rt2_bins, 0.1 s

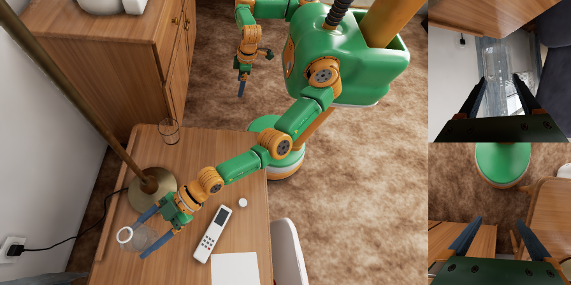R 278 5 610, 0 0 -100, 0 100 0, 80. L 537 599 677, 72 61 -34, -64 77 2, 58. Camera 375 610 1235, -1 -47 -88, -100 -6 4

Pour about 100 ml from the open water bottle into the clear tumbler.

0 128 128 135 128 128 128 0 128 128 135 128 128 128 78
